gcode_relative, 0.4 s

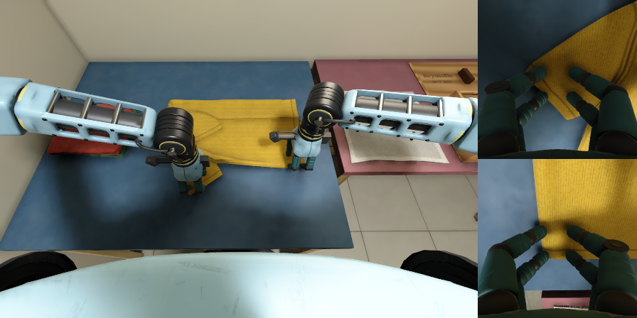R 402 -165 776, 1 0 -100, 100 0 1, 23, tips 19 -20 131, 19 19 131, -19 19 130, -19 -19 131. L 340 116 776, 1 0 -100, 100 0 1, 25, tips 19 21 131, 19 -20 131, -19 -20 131, -19 20 131. Base. Head 0 62. Camera 116 0 1309, 47 0 -88, 0 -100 0

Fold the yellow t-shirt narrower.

T1 G91 G1 X0.3 Y0.0 Z-0.2 A0.0 B0.0 C0.0 S12.2
T1 M100 (thumb) 0.0 7.2 0.3
T1 M100 (index) 0.0 -5.7 0.3
T1 M100 (middle) 0.0 -5.5 -0.1
T1 M100 (ring) 0.0 6.6 0.3
T2 G91 G1 X0.0 Y0.0 Z0.0 A0.0 B0.0 C0.0 S15.1
T2 M100 (thumb) 0.0 -6.6 -0.3
T2 M100 (index) 0.0 5.4 -0.4
T2 M100 (middle) 0.0 5.4 -0.5
T2 M100 (ring) 0.0 -5.3 -0.4
